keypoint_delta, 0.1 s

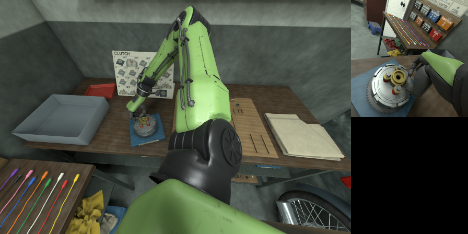R -202 517 395, 0 99 -11, -79 -7 -61, 0, tips 18 36 106, 20 56 109, 7 45 62, -11 43 56. Base. Head -66 52. Camera 611, 0 79 61, 100 0 0

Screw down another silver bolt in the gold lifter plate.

R500500500504501503496500497t500496500i500504500m500500500r500500500 B500500500
